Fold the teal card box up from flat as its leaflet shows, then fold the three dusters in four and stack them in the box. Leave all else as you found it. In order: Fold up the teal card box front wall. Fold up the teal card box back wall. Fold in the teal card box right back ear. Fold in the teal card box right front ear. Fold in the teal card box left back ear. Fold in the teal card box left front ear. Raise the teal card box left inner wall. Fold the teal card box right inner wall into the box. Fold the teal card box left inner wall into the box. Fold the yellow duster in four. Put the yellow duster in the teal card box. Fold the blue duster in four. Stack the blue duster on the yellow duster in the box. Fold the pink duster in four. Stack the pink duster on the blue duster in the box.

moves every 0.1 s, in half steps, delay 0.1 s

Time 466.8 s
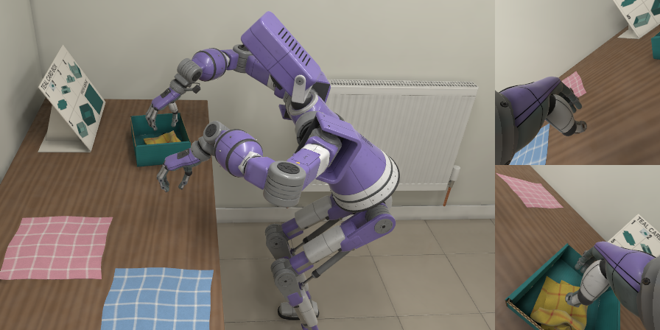C532 R442726674500600500410500456054t515513624i521582625m504582625r488581621e511684743 L462723577486599498599514509027t515474624i521432625m504432626r487432621e538678519

R512540491500482500500t500507500i500496500m500497500
R509546494500484500500t500498500i501500500m500499500
R508548496500486500500
R507548498i500501500
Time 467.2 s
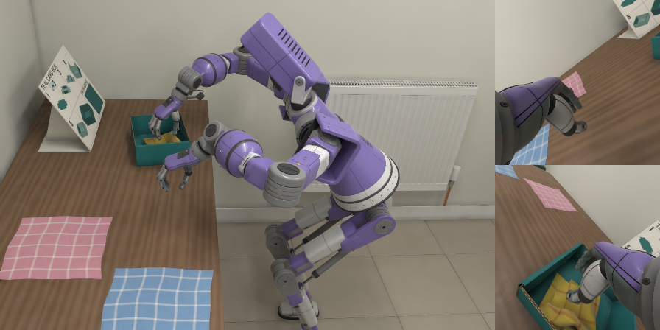C532 R444736672500600500418500443047t515517624i521578626m504579625r488580621e512688744 L462723577486599498599514509027t515474624i521432625m504432626r487432621e538679519

R504546498
R501544498
R500544500
R500536500
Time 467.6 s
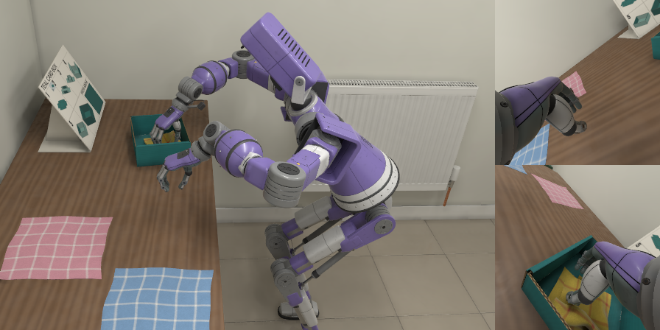C532 R445746672500600500419500441049t515515624i521579626m504579625r488580621e512692744 L462723577486599498599514509027t515474624i521432625m504432626r487432621e538679519

R500526500
R500512500
hold
hold
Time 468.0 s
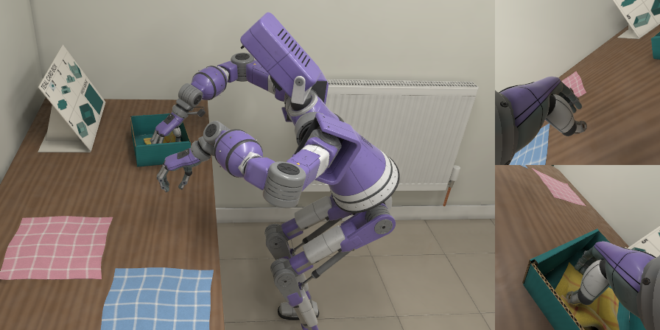C532 R445750672500600500419500441049t515515624i521579626m504579625r488580621e511693744 L462723577486599498599514509027t515474624i521432625m504432626r487432621e538679519

R500500500
hold
R500502500
R500506500
R500508500
R500506500
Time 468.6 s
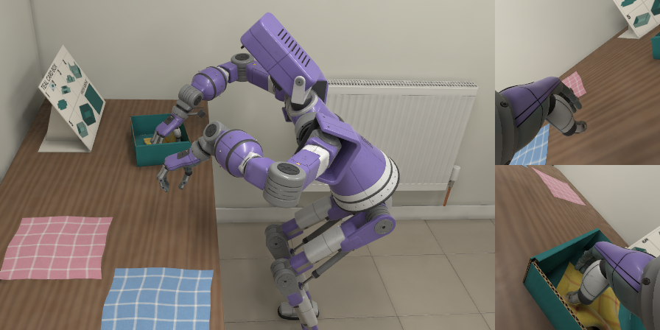C532 R445751672500600500419500441049t515515624i521579626m504579625r488580621e511694744 L462723577486599498599514509027t515474624i521432625m504432626r487432621e538679519

R500506500
R500506500
R500506500
hold
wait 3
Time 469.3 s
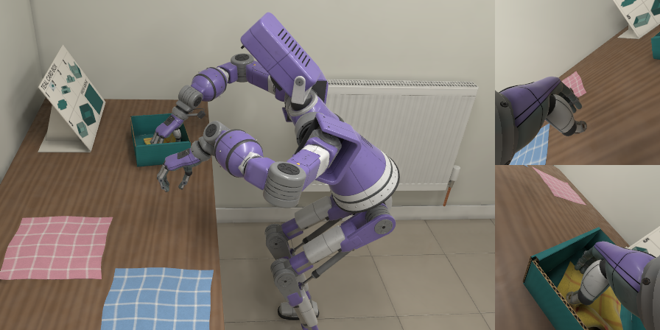C532 R445752672500600500419500441050t515514624i521579626m504579625r488580621e511694744 L462723577486599498599514509027t515474624i521432625m504432626r487432621e538679519

R500506500502500497500
hold
hold
Rt500500501
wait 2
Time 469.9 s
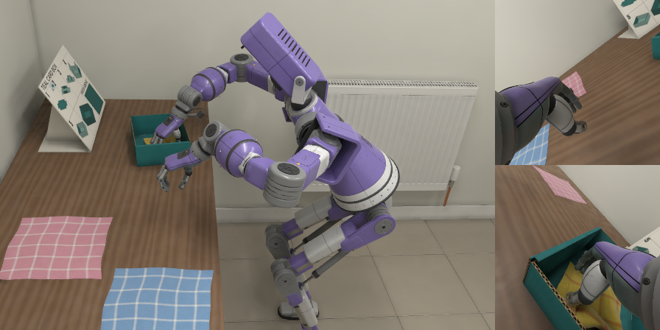C532 R445752672501600501419502441050t515514625i521579625m504579625r488580621e511694743 L462723577486599498599514509027t515474624i521432625m504432626r487432621e538679519

Rt500505500i500495500m500496501r500496500
Rm500495500r500495500
Ri500495500m500495500r500495500
Rt500506500i500495500m500495500r500495500
Ri500494500m500495500r500495500
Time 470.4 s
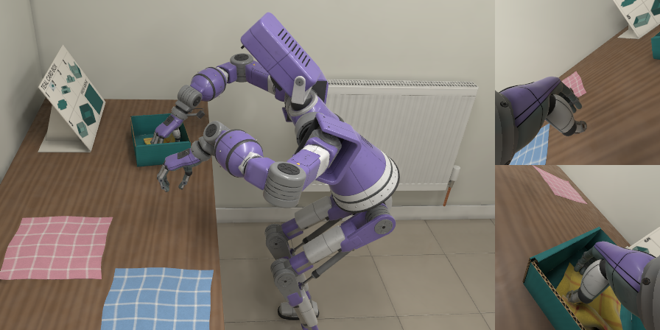C532 R445752672501600501419502441043t515516625i521574626m504575625r488575621e511694743 L462723577486599498599514509027t515474624i521432625m504432626r487432621e538679519

Rt500506499i500494500m500495500r500495500
Rt500507499i500494500m500495500r500495500
Rt500507499i500494500m500495500r500495500
Ri500494500m500495500r500495500
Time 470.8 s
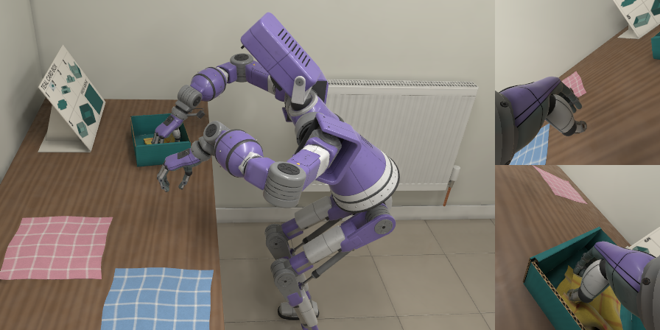C532 R445752672501600501419502441033t515520625i521567626m504569625r488569621e511694743 L462723577486599498599514509027t515474624i521432625m504432626r487432621e538679519

Rt500505500i500493500m500495500r500495500
Rt500505500i500493500m500495500r500495500
Rt500506500i500492499m500494500r500495500
Rt500507500i500491499m500494500r500495500
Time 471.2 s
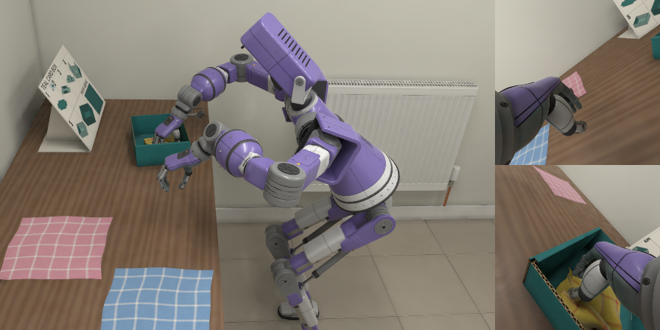C532 R445752671501600501419501441026t515523625i521562626m504565626r488563622e511694743 L462723577486599498599514509027t515474624i521432625m504432626r487432621e538679519

Rt500507499i500492499m500494499r500495500
Rt500508499i500494499m500494499r500495500
Rt501508499i500494499m500494499r500495500
Ri500494499m500495500r500495500
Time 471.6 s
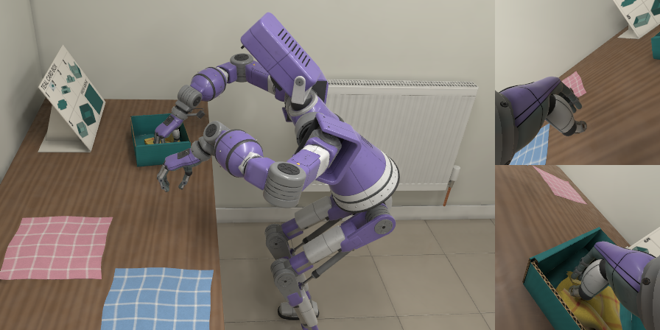C532 R445752672501600501419501441012t514528625i521553626m504559625r488557622e511694743 L462723577486599498599514509027t515474624i521432625m504432626r487432621e538679519

Rt501506500m500495500r500494500
Rt501501500i500495499m500495500r500494500
Rm500495500r500494499
Rm500494500
